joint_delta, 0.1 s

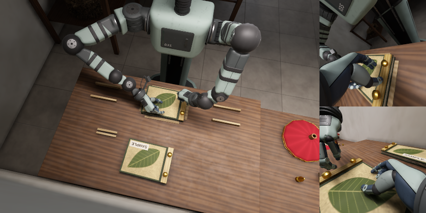R joints 88 54 57 129 0 13 -44, 370 -13 32, -28 73 -62, 93 36 0, 27, tips 13 12 104, 13 67 105, 5 37 62, -8 34 55. L joints 140 3 2 123 -34 -37 -109, 325 95 66, -2 -1 -100, 59 80 -2, 34, tips 12 -16 104, 20 -62 105, 5 -63 105, -8 -34 56. Torso joints 678. Base. Camera 802 45 1020, -40 -6 -91, -21 98 2

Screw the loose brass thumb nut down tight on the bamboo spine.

R495497498498497505493501t491499499i500500500m500500500r500500500 L503524494511505543550501t500500500i500499500m499500500r500500500 B500500500
